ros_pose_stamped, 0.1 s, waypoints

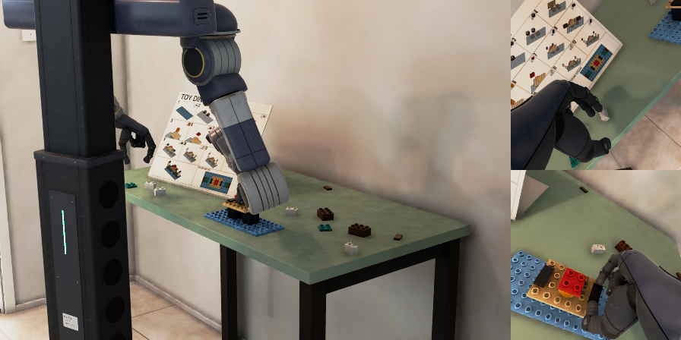R 357 -129 821, 6 16 -98, 93 -36 0, 16, tips 17 25 107, 18 67 108, 6 44 66, -10 42 59, -22 41 53. L 382 290 886, 0 0 -100, -82 57 0, 41, tips 15 -18 124, 24 -75 126, 7 -75 126, -10 -40 66, -21 -39 60. Base. Camera -1294 -1235 1413, 81 54 -24, 55 -83 -1
right_pose: {position: {x: 0.3568, y: -0.1294, z: 0.8212}, orientation: {x: -0.821, y: -0.565, z: -0.073, w: 0.050}}
right_gripper: {position: 0.0158}
right_thumb: {thumb_x: 0.0171, thumb_y: 0.0250, thumb_z: 0.1068}
right_index: {index_x: 0.0177, index_y: 0.0671, index_z: 0.1079}
right_middle: {middle_x: 0.0064, middle_y: 0.0445, middle_z: 0.0662}
right_ring: {ring_x: -0.0104, ring_y: 0.0415, ring_z: 0.0591}
right_little: {little_x: -0.0217, little_y: 0.0408, little_z: 0.0532}
left_pose: {position: {x: 0.3815, y: 0.2897, z: 0.8860}, orientation: {x: 0.463, y: -0.886, z: 0.000, w: 0.001}}
left_gripper: {position: 0.0412}
left_thumb: {thumb_x: 0.0146, thumb_y: -0.0184, thumb_z: 0.1244}
left_index: {index_x: 0.0236, index_y: -0.0745, index_z: 0.1256}
left_middle: {middle_x: 0.0067, middle_y: -0.0747, middle_z: 0.1257}
left_ring: {ring_x: -0.0098, ring_y: -0.0400, ring_z: 0.0663}
left_little: {little_x: -0.0212, little_y: -0.0389, little_z: 0.0598}
base: {forward: 0.0000, left: 0.0000, turn_left: 0.000}

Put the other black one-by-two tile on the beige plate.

right_pose: {position: {x: 0.3570, y: -0.1299, z: 0.8207}, orientation: {x: -0.821, y: -0.565, z: -0.072, w: 0.050}}
right_gripper: {position: 0.0116}
right_thumb: {thumb_x: 0.0168, thumb_y: 0.0266, thumb_z: 0.1057}
right_index: {index_x: 0.0183, index_y: 0.0630, index_z: 0.1064}
right_middle: {middle_x: 0.0064, middle_y: 0.0445, middle_z: 0.0661}
right_ring: {ring_x: -0.0096, ring_y: 0.0410, ring_z: 0.0598}
right_little: {little_x: -0.0213, little_y: 0.0408, little_z: 0.0531}
left_pose: {position: {x: 0.3822, y: 0.2895, z: 0.8859}, orientation: {x: 0.456, y: -0.890, z: -0.001, w: 0.000}}
left_gripper: {position: 0.0417}
left_thumb: {thumb_x: 0.0146, thumb_y: -0.0186, thumb_z: 0.1244}
left_index: {index_x: 0.0230, index_y: -0.0750, index_z: 0.1255}
left_middle: {middle_x: 0.0066, middle_y: -0.0751, middle_z: 0.1256}
left_ring: {ring_x: -0.0098, ring_y: -0.0400, ring_z: 0.0660}
left_little: {little_x: -0.0214, little_y: -0.0393, little_z: 0.0595}
base: {forward: -0.0001, left: 0.0000, turn_left: 0.000}
